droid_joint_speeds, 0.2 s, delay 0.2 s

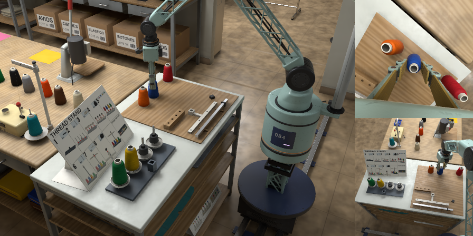R joints 73 36 99 0 45 -13, 261 -750 103, 0 0 -100, -87 -50 0, 52. Torso joints 67. Camera 1784 256 1155, -71 -40 -58, -48 88 0

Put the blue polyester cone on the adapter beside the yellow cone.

[-0.03, -0.19, -0.14, 0.00, 0.34, 0.03, 0.76, 0.000]
